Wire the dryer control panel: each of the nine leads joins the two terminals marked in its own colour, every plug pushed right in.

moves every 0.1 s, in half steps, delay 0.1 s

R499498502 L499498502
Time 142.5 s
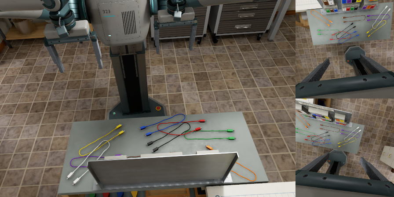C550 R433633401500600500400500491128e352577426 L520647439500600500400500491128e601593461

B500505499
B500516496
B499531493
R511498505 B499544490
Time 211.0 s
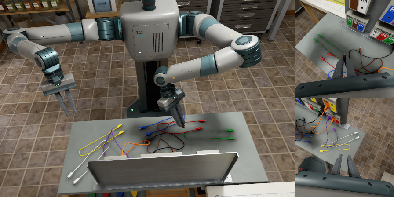C550 R404696397512595471407500463022e337647476 L531726397530588464422500437011e589634420

L543504455500548500500
L542506438498548499500
L543508428498548499500
L543510415498548499500e573518535
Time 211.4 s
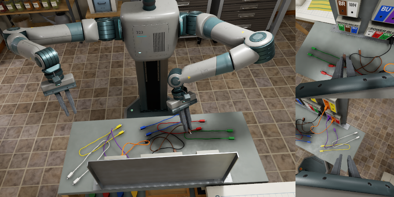C550 R404696397511595471407500463022e337647476 L538727387518588456408500462011e604636426

L542516404498548499500e565518533
L539522393497544501500e551526524
L534530389497538501500e536534513
L526536401497528501500e516534501
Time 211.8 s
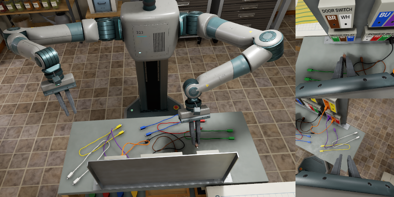C550 R404696398511595471407500463022e337647476 L544731369506588453401500488011e614640431

L516534421498520499500e500532492
L508522454
L501510482498504499500
hold
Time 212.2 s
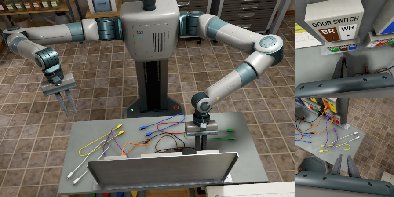C550 R404696397511595471407500463022e337647476 L547736358502588452400500497011e614644430

hold
hold
hold
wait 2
L502498494
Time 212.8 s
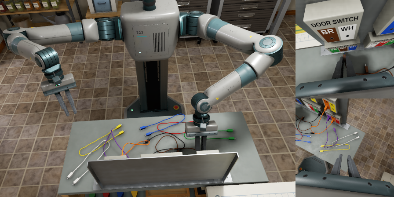C550 R404696397511595471407500463022e337647476 L546736358502588452400500497011e614644430

L502498488
L501498482499500502500
L501498482
L502498480
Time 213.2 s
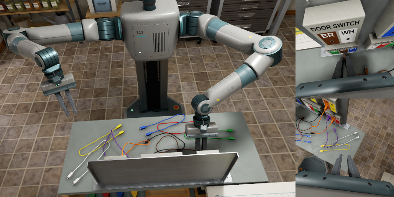C550 R404696397511595471407500463022e337647476 L546736355501588452400500497011e613645429

L503498478
L503498471
L502498465
L504498468
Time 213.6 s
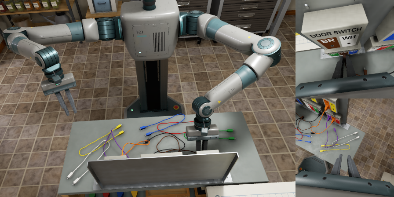C550 R404696398511595471407500463022e337647476 L546736353501589454400500497011e611645428

L503498476
L503498490492500500500e498498499
L503498505
L502498507
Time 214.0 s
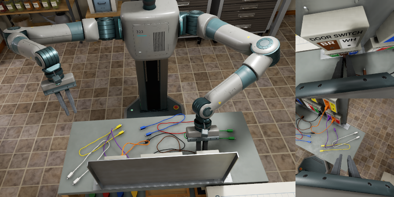C550 R404696398511595471407500463022e337647475 L546736353502588453400500497011e611645428

L502498507
hold
hold
hold
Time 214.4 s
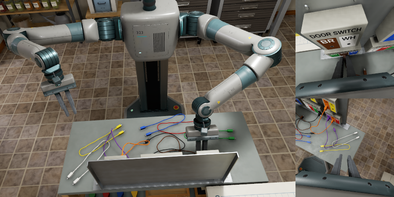C550 R404696397511595471407500463022e337647476 L546736353502587452400500497011e612645428

L501498504500500500511
hold
hold
hold
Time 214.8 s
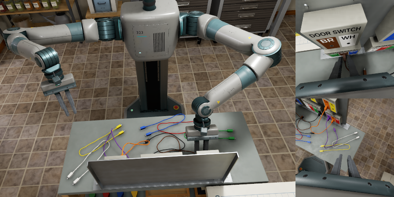C550 R404696398511595471407500463022e337647476 L546736353502588452400500497022e612645428

L503494503
L502476515
L496456528497502501500
L472444544496506501500
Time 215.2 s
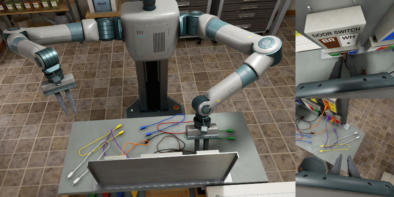C550 R404696397511595472407500463022e337647476 L546733355502587451400500497022e613643430

L446448554491510501500e491466503
L416474554487514500500
L400506545487514500500
L411536531489512501500
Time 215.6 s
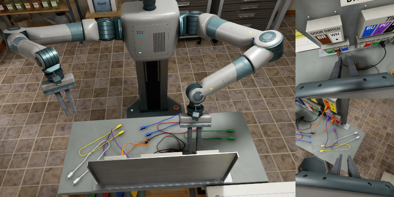C550 R404696398511595471407500463022e337647476 L534727364498584446400500504022e610639428

L437548520492508500500
L469538513496506501500
L489518507
hold
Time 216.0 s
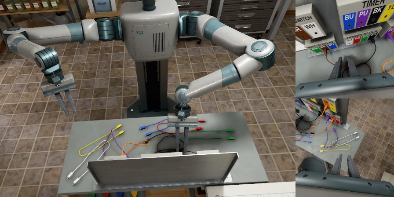C550 R404696397511595472407500463022e337647476 L525734366495582443400500508022e604645424

hold
hold
hold
L502516501
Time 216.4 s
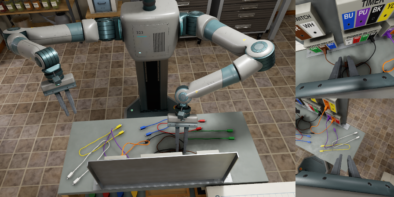C550 R404696397511595471407500463022e337647476 L525734366495582443400500508022e604645424

L502534501e492522491
L502548501e491532489
L502550501e488532490
L501544503
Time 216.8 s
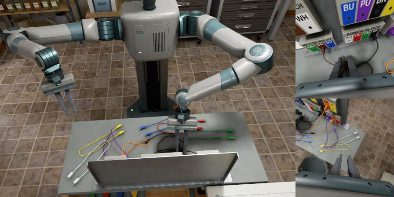C550 R404696397511595471407500463022e337647476 L525741366495582443400500508022e603649423

L502536507
L504520516
L504512522
L504508526
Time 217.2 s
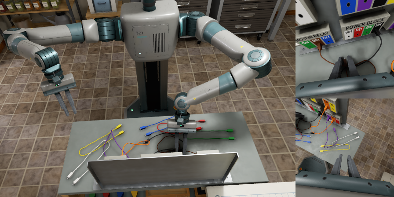C550 R404696397511595471407500463022e337648476 L525746368495582443400500508022e603653422

L503506524
L504504516
L501500509
hold
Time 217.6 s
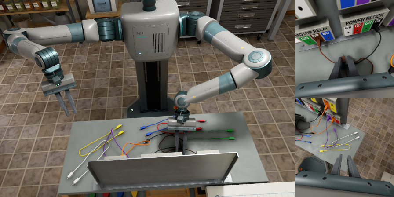C550 R404696397511595471407500463022e337648476 L526747370495582443400500508022e604654423

hold
L501498503500500500478
hold
hold
hold
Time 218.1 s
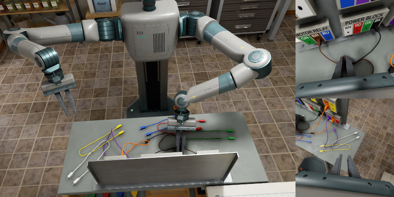C550 R404696397511595471407500463022e337648476 L526747371495582443400500508011e604654423

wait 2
L499490483
L497478468
L497458468e492466500
L501442484
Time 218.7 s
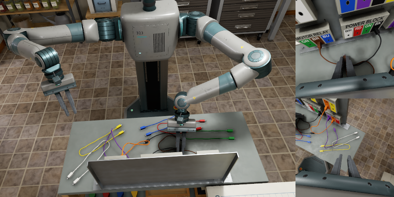C550 R404696397511595471407500463022e337648476 L525744366495582443400500508011e603652422

L508428496
L516418503498498499500
L538408505500496500500e532438531
L560400508500494500500e549434544
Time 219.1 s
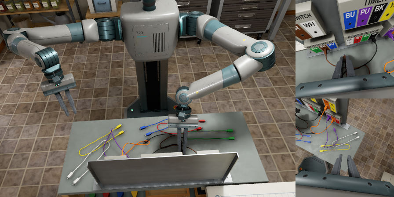C550 R404696397511595471407500463022e337647476 L527731366496582443400500507011e606643426

L584400511500492500500e566436558
L595404510500488500500e570446564
L598414495500486500500e561458559
L590428473502486501500e544470547
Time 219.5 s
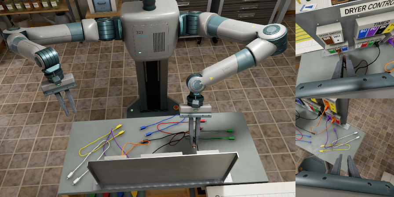C550 R404696398511595471407500463022e337647476 L543714367499582442400500501011e618632436

L563456452e517488520
L537482442500494500500e495502496
L514498456
hold
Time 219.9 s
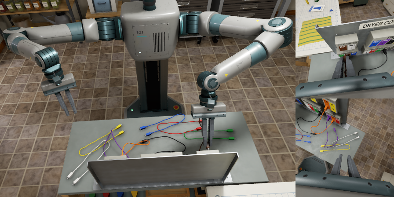C550 R404696397511595471407500463022e337647476 L551709358502582443400500497011e620631439

hold
hold
L503498503
hold
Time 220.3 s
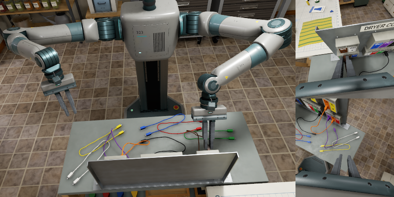C550 R404696398511595471407500463022e337647476 L551709357502582443400500497011e620631439

hold
L502500501
hold
hold
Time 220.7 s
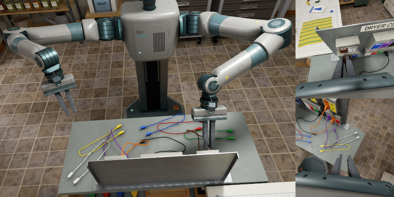C550 R404696397511595471407500463022e337647476 L551709357502582443400500497011e620631439

hold
L501498496
L501498490501500498500
L503498484
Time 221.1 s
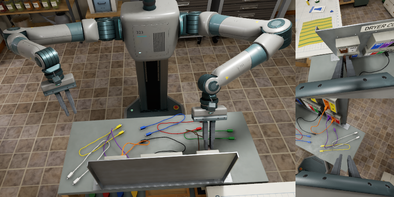C550 R404696398511595471407500463022e337647476 L551709356502582443400500497011e620631438

R501498503 L503498482
L502498480
L503498478
L503498471
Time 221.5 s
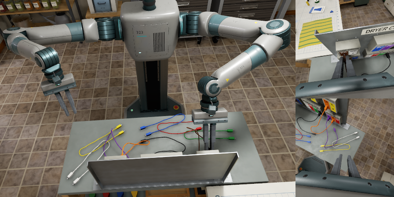C550 R404696398511595471407500463022e337647476 L551709353502583444400501497011e618631437

L504500466
L504500466
L505500476
L505498491
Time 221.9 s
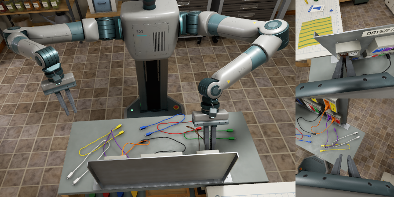C550 R404696398511595471407500463022e337647475 L551709352502584445400501497011e617632436

L503498505e510494509
L504498508
L502498507
L502498507
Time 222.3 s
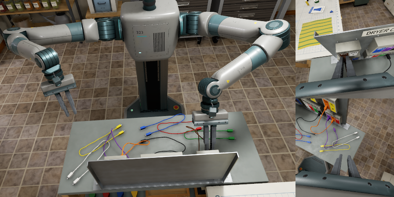C550 R404696397511595472407500463022e337647475 L551709352502582444400501497011e618631437

hold
hold
L501498504500500500511
hold
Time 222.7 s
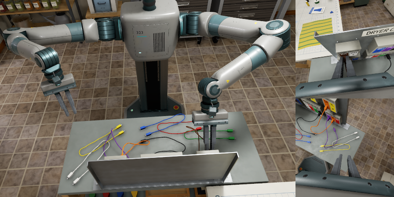C550 R404696397511595471407500463022e337647476 L551709352502582443400500497022e618631437

hold
hold
R506500502500498500500 L503496505
R532506504500490500500 L505480518
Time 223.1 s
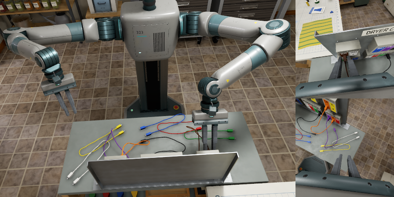C550 R404696398511595471407500463022e337647476 L551709352502582443400501497022e618631437

R565514505498480499500 L508460536502502501500
R598520507500470500500 L523442561504504501500
R619526507502464501500 L542438580508508500500
R631528509505460504500e556472406 L565452593512514502500e575482582
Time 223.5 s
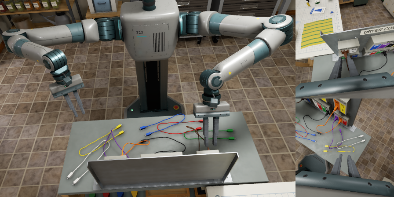C550 R418699398516595474414500449022e341645467 L554701361501583445400500499022e624627444

R636530508507458504500e567468397 L583470597515518500500
R634528508508456507500 L595484600517520499500
R634528508508456507500 L599492600520522498500
R631528509508456509500 L601494600520522498500
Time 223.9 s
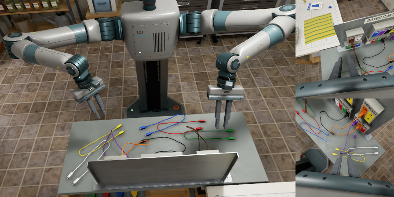C550 R442705399517597483430500428022e354640449 L570697378495588453401501511022e640628461

R629528508508456509500e608484393 L602494598520522498500
R629528508506458508500e615486399 L601494600520522498500
R629526508504458508500 L598494597520522496500
R629528508503460505500 L586496587518520495500
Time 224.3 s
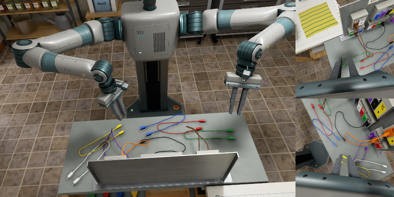C550 R465710400515598491451500413022e373637431 L587696395491593464403500524022e652636480

R629528508501460503500 L570496572514516496500
R629528508501462498500e612514434 L543496545509510497500
R629528508497464495500e608518443 L520498523
R629528508497466491500e601524452 L504498508
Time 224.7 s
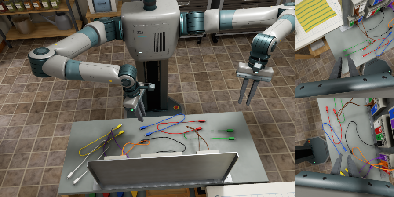C550 R488715401516599496473500404022e394639418 L597696404490595470405500531022e657642489

R630530507496468486500e595534456 Le497490497
R632528507498470480500e585542463
R633528510498470479500e583550467
R636528508498472474500e578560472
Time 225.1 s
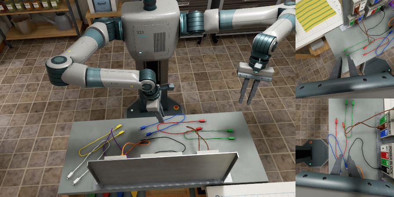C550 R512721402525597499492501400022e410645411 L597696404491595471405500531022e657641490

R636530508499472470500e572566476
R634532508499472468500
R632532507502472467500
R625536507502472467500
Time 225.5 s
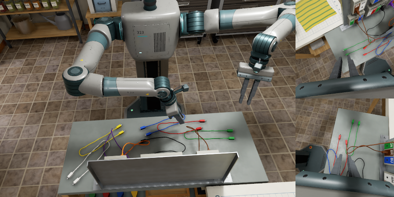C550 R536727404541591505510501401022e424657407 L597696404491595471405500531022e657641489

R613538506504472468500
R584538505504472474500
R554532502504476480500
R525520501502484488500
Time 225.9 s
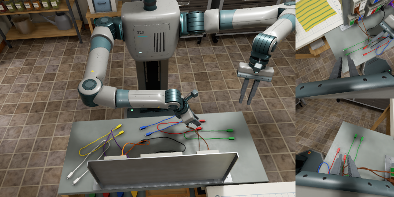C550 R553734404553584516527501404022e433672407 L597696404491595471405500531022e657641489

hold
hold
hold
hold
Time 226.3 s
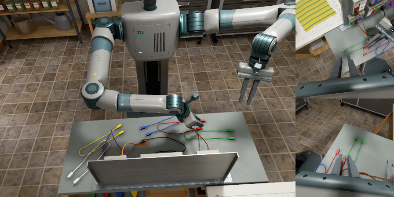C550 R554735404554582518530500405022e433675407 L597696404491595471405500531022e657641489

hold
hold
R496498501 L495496503
hold
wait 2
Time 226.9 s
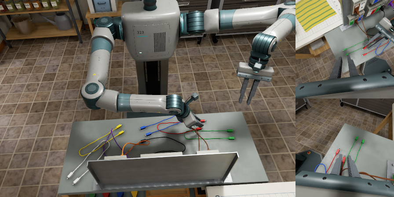C550 R554735404554582517530500405022e433675407 L597696404491595471405500531022e656640489

hold
R496498499500506500500e498492499
R496502499500512500500
R497520497498512499500
R496542499
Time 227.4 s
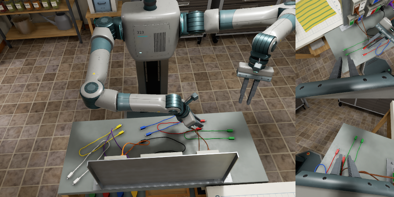C550 R554736404555582514525500403022e432674407 L597696404491595471405500531022e656640489

R497550501500504500500
R497548501
R499538502
R497528501 L497498503
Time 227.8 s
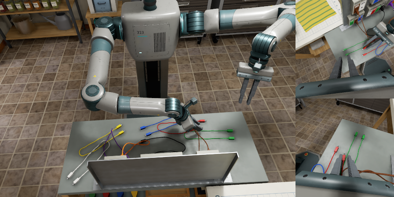C550 R553745403555582514524500403022e432680408 L597696404491595471405500531022e656640489

R497514501
hold
hold
R499498504500500500478
